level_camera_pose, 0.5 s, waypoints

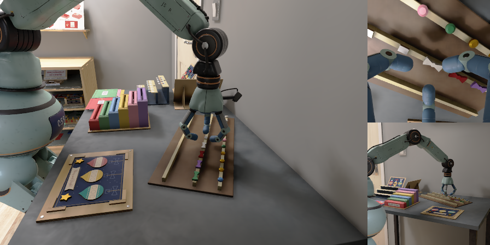R 64 296 568, 0 100 0, -20 0 -98, 41, tips 0 -30 132, 24 13 132, -25 14 132. Base. Camera 336, 1 40 92, 100 -2 0
R516574392500600500480500402041t500500500i500500500m500500500 B500500500

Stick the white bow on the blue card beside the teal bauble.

R516579392500600500480500402026t500509500i494497500m507496500
